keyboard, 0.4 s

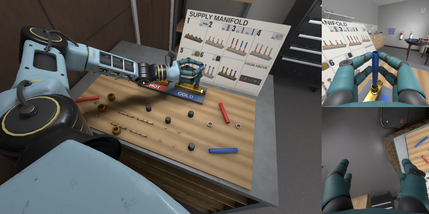R 504 201 -11, 0 100 0, -72 0 69, 112, tips 19 -66 131, 19 66 131, -19 66 131, -19 -66 131. L 149 403 487, 99 1 12, 12 -1 -99, 10, tips 19 13 130, 19 -13 130, -19 -13 131, -19 13 131. Base. Head 44 53. Camera 561, 0 80 60, 100 0 0

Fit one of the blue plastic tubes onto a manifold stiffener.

L> f13 x10
